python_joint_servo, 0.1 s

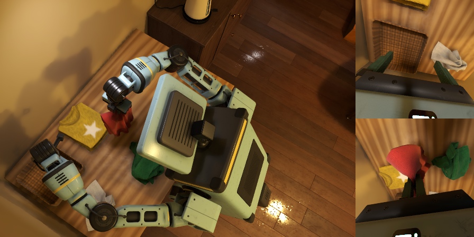R joints 151 10 -86 76 -71 103 -12, 528 -17 256, 7 -1 -100, -99 15 -7, 8. L joints 139 31 -86 58 94 -106 -70, 650 282 189, 0 1 -100, -99 15 0, 108. Torso joints 277. Base. Camera 207 385 1412, 5 -38 -92, -92 -37 10
right.servo_j([2.630, 0.181, -1.499, 1.333, -1.241, 1.795, -0.216])
right.gripper.move(0.008)
left.servo_j([2.434, 0.533, -1.502, 1.014, 1.648, -1.854, -1.220])
left.gripper.move(0.108)
torso.move(0.277)
base.move(0.000, 0.000, 0.000)

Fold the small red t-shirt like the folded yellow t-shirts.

right.servo_j([2.631, 0.176, -1.506, 1.330, -1.269, 1.777, -0.221])
right.gripper.move(0.006)
